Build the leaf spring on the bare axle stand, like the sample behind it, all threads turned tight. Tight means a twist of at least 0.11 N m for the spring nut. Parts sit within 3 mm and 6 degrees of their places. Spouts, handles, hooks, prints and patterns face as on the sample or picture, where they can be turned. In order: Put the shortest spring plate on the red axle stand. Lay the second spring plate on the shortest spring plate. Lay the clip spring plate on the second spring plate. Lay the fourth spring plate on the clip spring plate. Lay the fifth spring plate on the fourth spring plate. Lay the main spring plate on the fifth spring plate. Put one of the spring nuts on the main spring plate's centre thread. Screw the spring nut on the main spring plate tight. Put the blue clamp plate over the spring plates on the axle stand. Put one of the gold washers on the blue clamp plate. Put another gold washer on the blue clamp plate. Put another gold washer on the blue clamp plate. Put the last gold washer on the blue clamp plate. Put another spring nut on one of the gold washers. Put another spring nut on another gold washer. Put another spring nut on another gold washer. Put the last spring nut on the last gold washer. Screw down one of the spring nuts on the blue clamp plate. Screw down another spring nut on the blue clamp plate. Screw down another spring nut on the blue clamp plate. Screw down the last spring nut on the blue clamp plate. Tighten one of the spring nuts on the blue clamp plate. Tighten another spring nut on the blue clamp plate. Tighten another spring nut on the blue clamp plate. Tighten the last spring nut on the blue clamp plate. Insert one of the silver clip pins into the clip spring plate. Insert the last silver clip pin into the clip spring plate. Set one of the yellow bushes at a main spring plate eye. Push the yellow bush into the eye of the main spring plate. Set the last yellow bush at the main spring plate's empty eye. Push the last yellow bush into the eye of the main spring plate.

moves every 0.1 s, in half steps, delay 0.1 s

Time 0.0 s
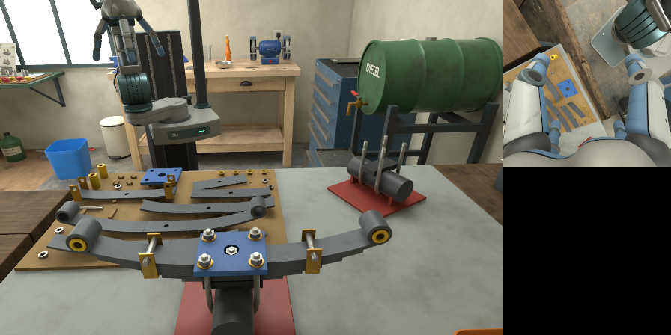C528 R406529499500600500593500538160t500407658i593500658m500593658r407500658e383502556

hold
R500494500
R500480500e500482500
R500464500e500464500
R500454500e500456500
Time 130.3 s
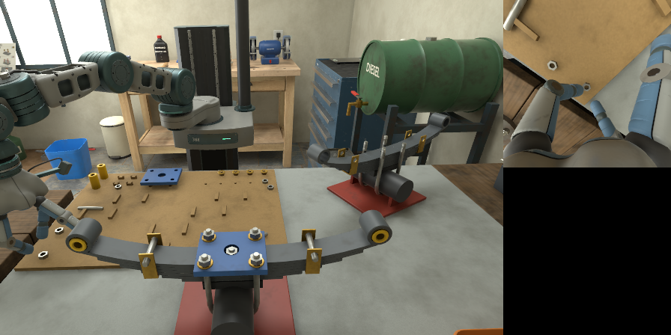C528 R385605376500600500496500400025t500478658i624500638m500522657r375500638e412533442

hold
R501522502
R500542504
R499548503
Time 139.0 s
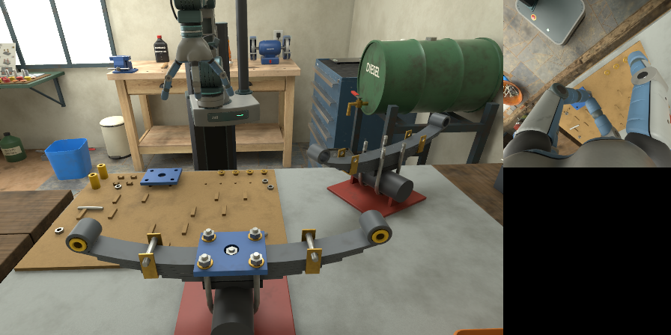C528 R462557482500600500519500402000t500491654i598500655m500509654r402500655e457489555

B520502578
B520502578
B520502576
B519502575
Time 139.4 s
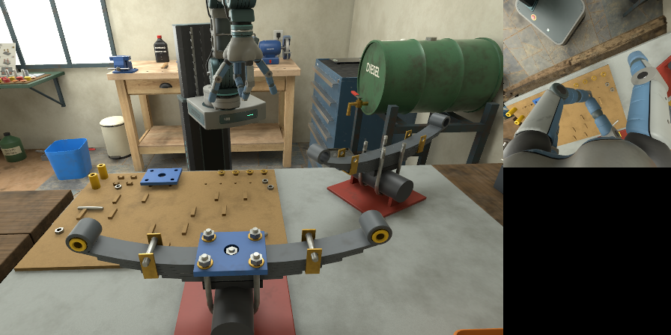C528 R497557480500600500542500409000t500491654i598500655m500509654r402500655e474489549

B519502572
B518502568
B516501562
B514501556
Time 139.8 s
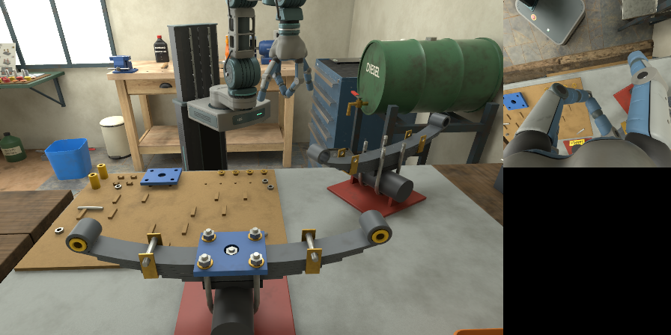C528 R529557485500600500561500421000t500491654i598500655m500509654r402500655e491489548

B513501550
B511501542
B508501532
R497500499 B505501522
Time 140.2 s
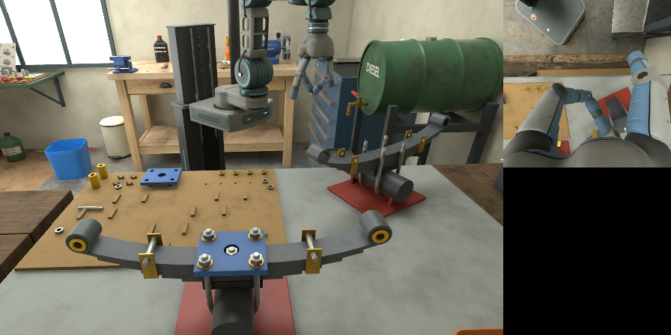C528 R548557493500600500572500430000t500491654i598500655m500509654r402500655e503489549

B503501513
R496500498 B502501503
B503501493
B506501482
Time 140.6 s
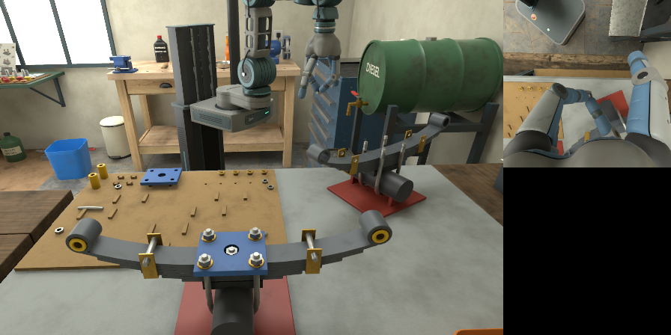C528 R552557494500600500574500433000t500491654i598500655m500509654r402500655e506489550

B510500470
B514500459
R499500498 B517500449
R499500498500502500500 B520500441
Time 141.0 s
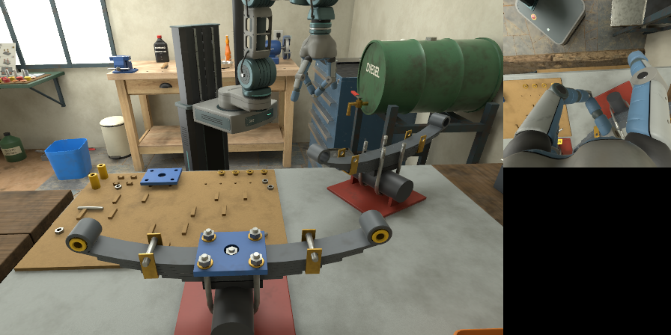C528 R546557483500600500568500426000t500491654i598500655m500509654r402500655e506489544

B523499432
R499500498 B525499424
B526498419
B528498415
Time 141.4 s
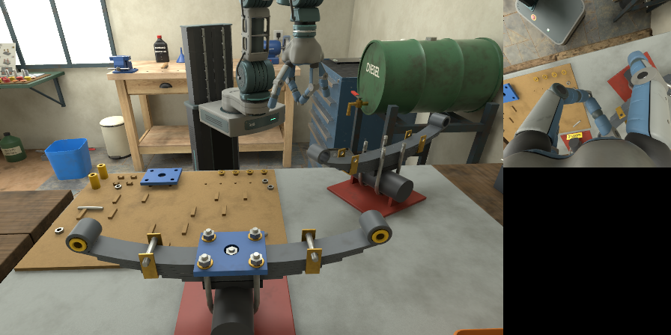C528 R531557463500600500551500414000t500491654i598500655m500509654r402500655e503489531

B529498414
R499500498 B529497414
B528497415
B527497420
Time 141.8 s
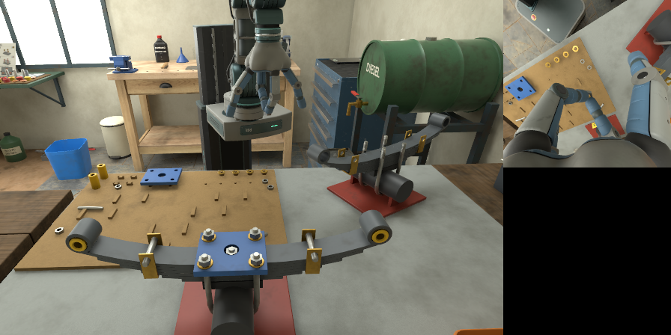C528 R505557442500600500529500404000t500491654i598500655m500509654r402500655e496489515

R500500500 B526497426
B525498432
R500500500 B522498440
B519498448
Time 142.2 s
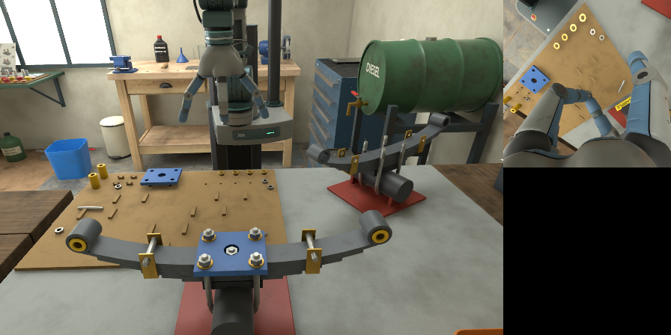C528 R480557429500600500508500400000t500491654i598500655m500509654r402500655e486489502

B515498457
R503500501 B512499468
B508499479
B504499490
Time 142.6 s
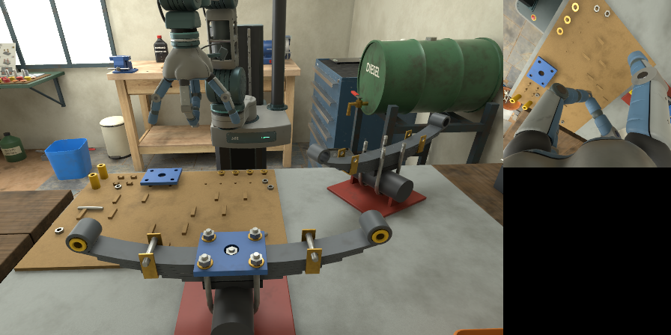C528 R464557424500600500495500400000t500491654i598500655m500509654r402500655e478489496

R503498501
hold
hold
hold
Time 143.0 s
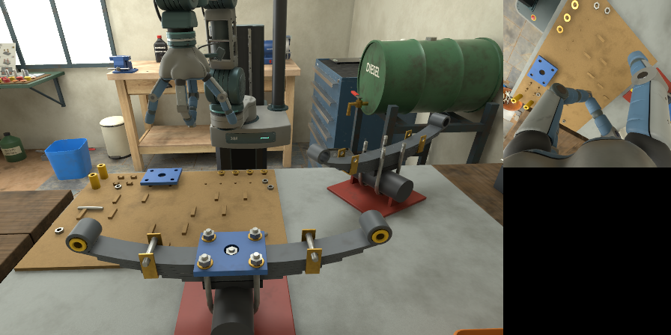C528 R464557424500600500494500400000t500491654i598500655m500509654r402500655e477489495

hold
R508500502500494500500 B500500500
R518500503500486500500
R541502505500468500500
R562502508500450500500
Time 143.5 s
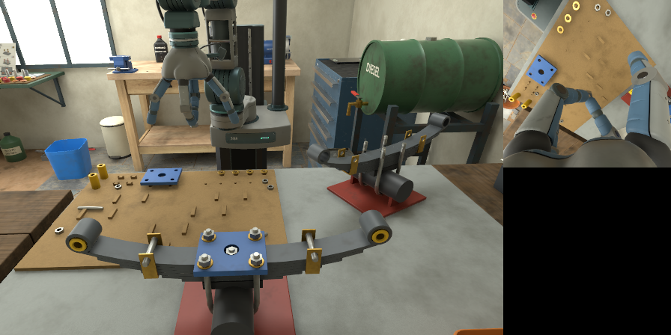C528 R465557424500600500499500400000t500491654i598500655m500509654r402500655e478489496

R582502509500434500500
R596504512500424500500
R605506511500418500500
R607504512500416500500
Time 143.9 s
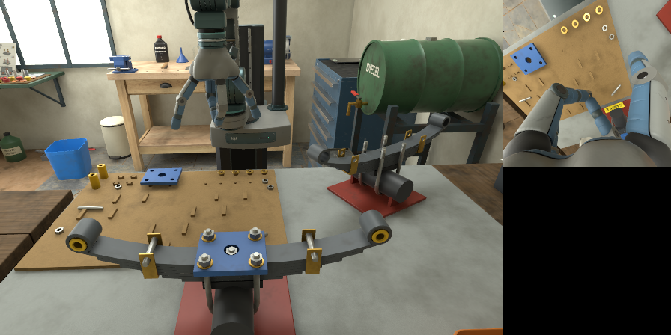C528 R482558426500600500544500410000t500491654i598500655m500509654r402500655e481489498

R606504513502416499500
R606504513502416499500
R605504511500416500500
R606504513500416500500
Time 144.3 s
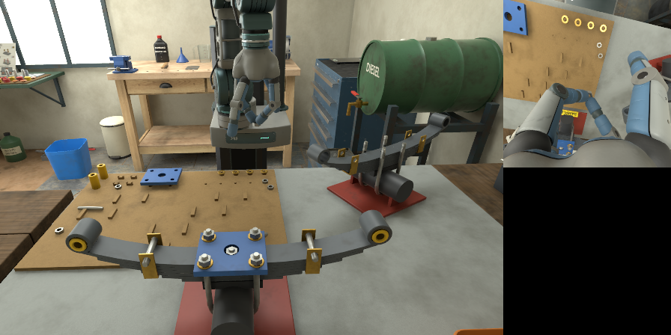C528 R505559428500600500588500453000t500491654i598500655m500509654r402500655e485489497

R606504513502416499500
R606504513501416497500
R605504511499416498500
R606504513499414498500
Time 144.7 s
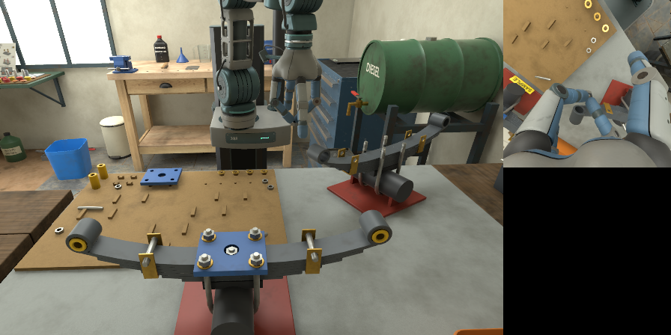C528 R528560431500600500599500515000t500491654i598500655m500509654r402500655e491489493

R606504513500416500500
R606504513500416500500
R607504512499416498500
R607504512501416497500
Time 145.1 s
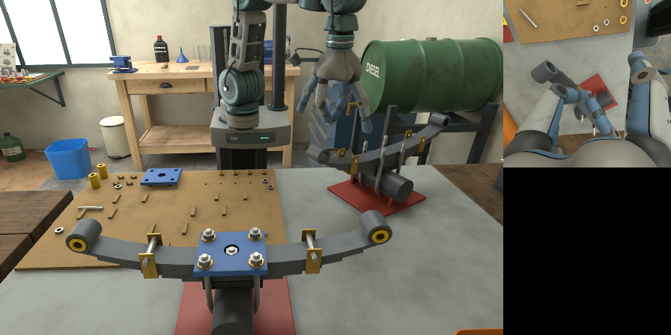C528 R551561434499600500571501571000t500491654i598500655m500509654r402500655e503491487

R605506511501416497500
R603512512499418498500
R593532511499424498500
R578550510499436498500
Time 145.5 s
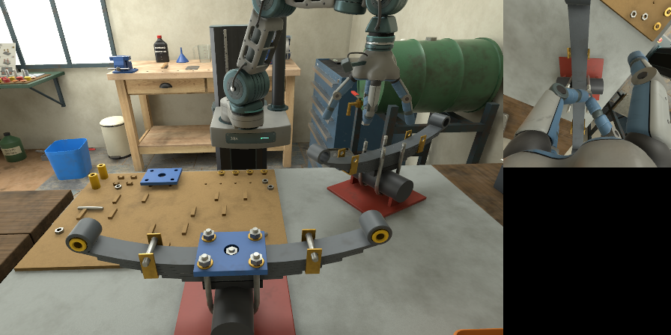C528 R576563436500600500509500600000t500491654i598500655m500509654r402500655e521497480

R550560504499460498500
R523560502499482498500
R506542501499494498500
R499522498
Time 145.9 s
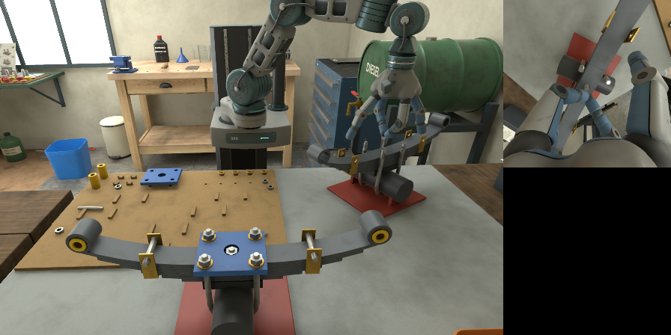C528 R586574437500600500483500598000t500491654i598500655m500509654r402500655e527500478

R500508500
hold
R497500499
hold
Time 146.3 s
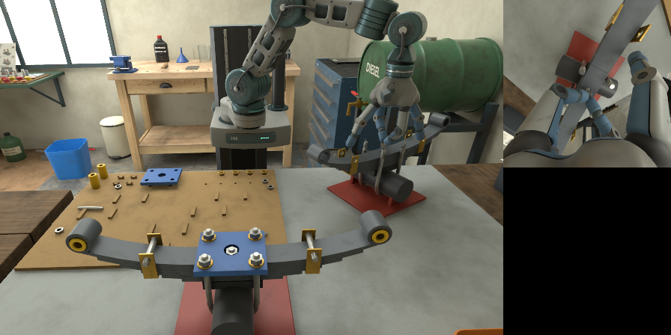C528 R586577437500600500482500598000t500491654i598500655m500509654r402500655e527500478

hold
hold
R500506500
R500514500
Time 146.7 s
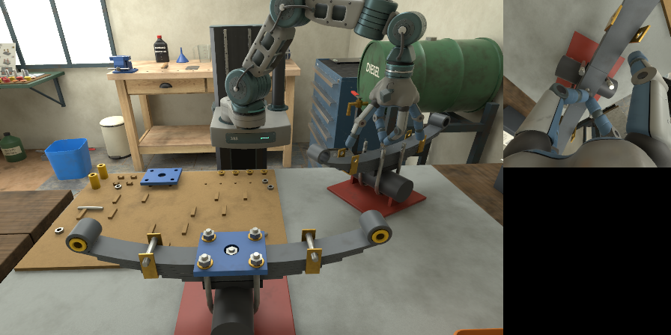C528 R586577437500600500482500598000t500491654i598500655m500509654r402500655e527500478

R500516500
R500514500
hold
R500514500
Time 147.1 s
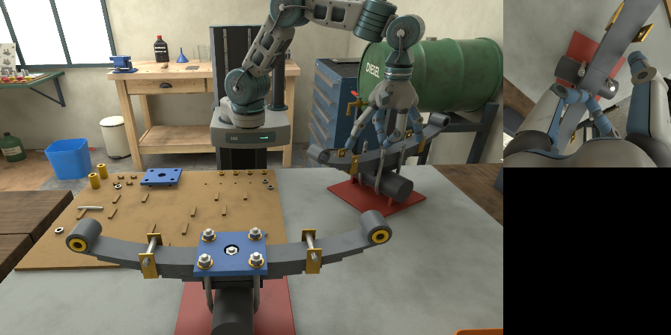C528 R586579437501600500482501598000t500490654i598500655m500509654r402500655e527501478

hold
hold
R500500500
R500490500
R500488500
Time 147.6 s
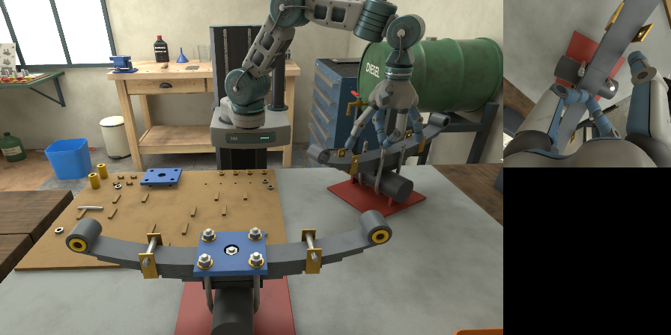C528 R586579437500600500482500598000t500490654i598500655m500509654r402500655e527501478

R500490500
hold
hold
hold
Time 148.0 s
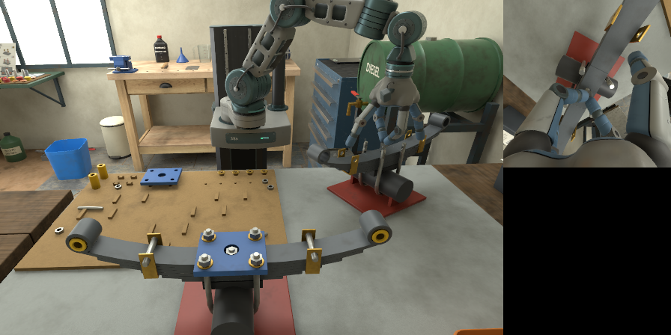C528 R586577437500600500482500598000t500490654i598500655m500509654r402500655e527500478

R500506500
R503514501
R503518501
R500516500
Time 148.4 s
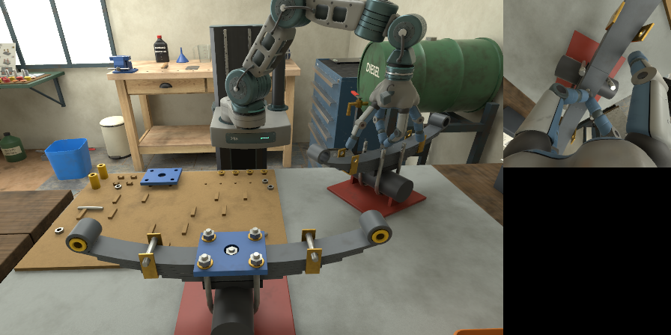C528 R586579437500600500482500598000t500490654i598500655m500509654r402500655e527501478

hold
R500502500
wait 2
R500502500500516500500
R500502500500534500500
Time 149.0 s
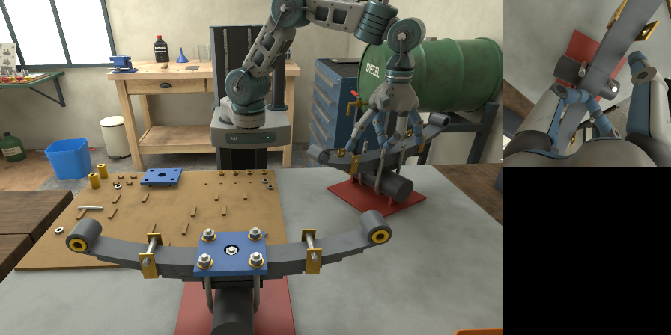C528 R586580437500600500483500599000t500490654i598500655m500509654r402500655e528501478

R500502500500552500500
R500502500501568502500
R500502500501582502500
R500502500500590500500
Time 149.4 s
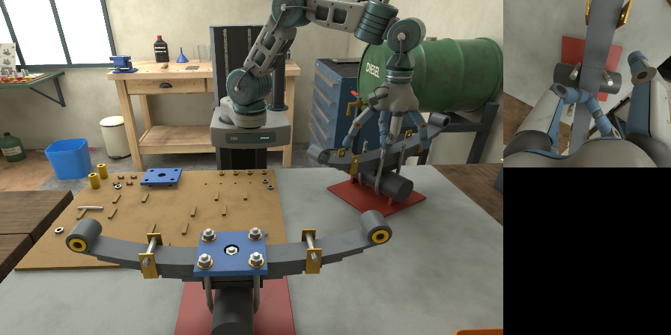C528 R586580437500600500518500598000t500490654i598500655m500509654r402500655e528501478

R500502500500594500500
R501502502500594500500
R499502503500594500500
R499502503500594500500
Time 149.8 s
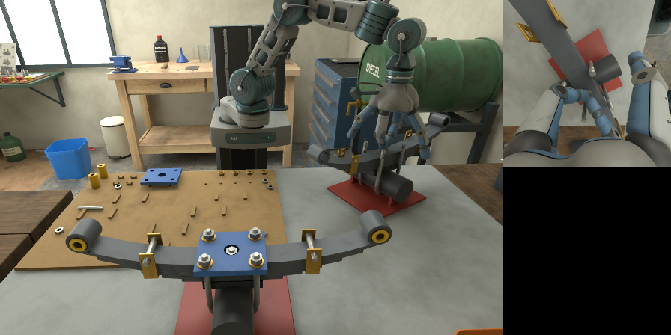C528 R586580437500600500576500565000t500490654i598500655m500509654r402500655e529500479

R501502502503594501500
R502502503503592501500
R502502503500592500500
R502502503500594500500
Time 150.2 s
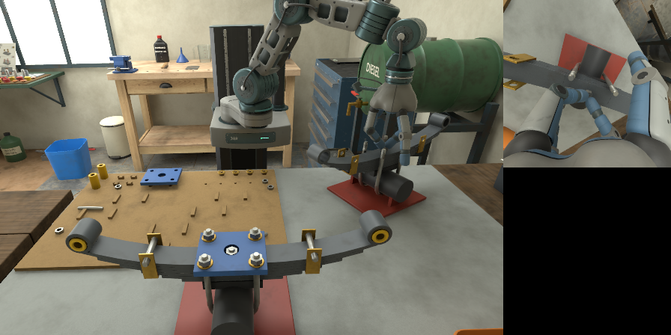C528 R586581437500600500600500500000t500490654i598500655m500509654r402500655e530499480

R502502503502594499500
R502502503502586499500
R505502504500554500500
R505502504
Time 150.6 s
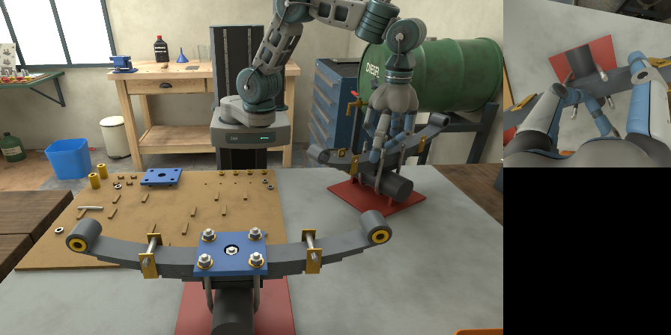C528 R585581437500600500574500433000t500490654i598500655m500509654r402500655e532498482

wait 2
Rt500522484i502500499m500466471r498500500
Rt500509493i512500494m500482487r490500495
Rt500493501i517500490m500505500r481500489
Rt500487504i520500487m500514504r480500487
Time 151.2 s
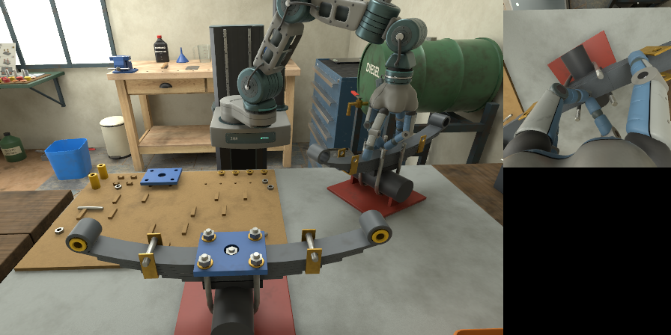C528 R585581437500600500571500430000t500490654i600500654m500509654r400500654e532498482

Rt500486505i516500488m500517505r486500490
Rt500486505m500517505r489500491
Rt500496501i507500494m500507502
Rt500501500m500501500
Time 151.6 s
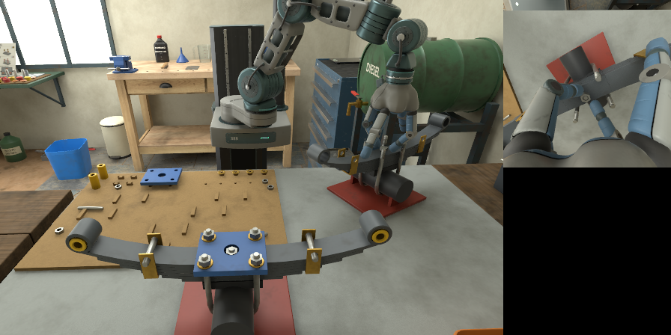C528 R586581438500600500572500431027t500476658i620500641m500523657r380500642e532498482

R499490498m500497499
R499472498
R497458499m500498500
R499458503
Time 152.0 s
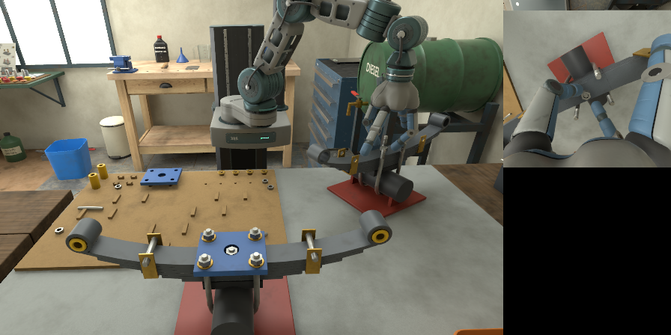C528 R586578437500600500572500431027t500477658i624500638m500523657r376500638e532498482

R501470502
hold
hold
R500500500
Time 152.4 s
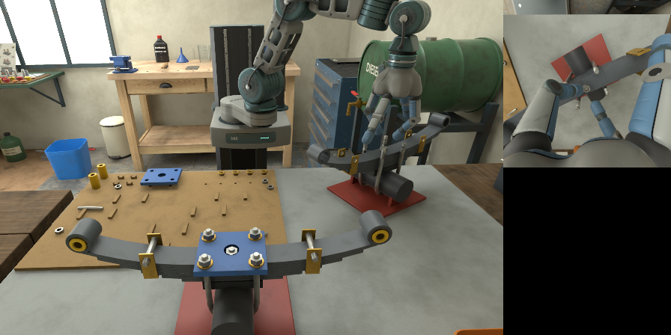C528 R586572437500600500572500431026t500477658i624500638m500522658r376500638e531497483

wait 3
Rt500497501i499500501m500504501r501500501
Rt500480506i492500508m500521506r508500507
Rt500455506i481500514m500546506r519500514
Rt500439500i473500517m500561500r526500517
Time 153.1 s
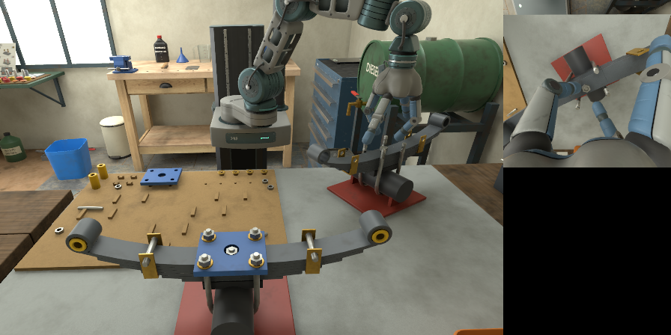C528 R586572437500600500572500431046t500467662i621500641m500532661r379500641e531497483

Rt500449494i476500514m500554495r524500514
Rt500470493m500534493
Rr508500503
hold
